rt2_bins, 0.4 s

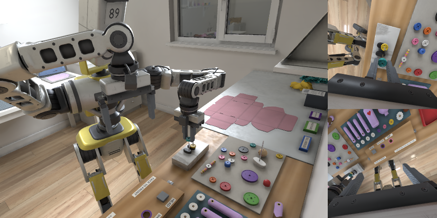R 402 -36 1106, 0 0 -100, 0 -100 0, 110. L 305 231 889, 0 0 -100, 95 31 0, 24. Base. Camera 847 -198 1369, -77 45 -45, 53 84 -6

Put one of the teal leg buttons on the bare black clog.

0 128 128 128 128 128 128 0 128 128 120 128 128 128 254 128 128 128
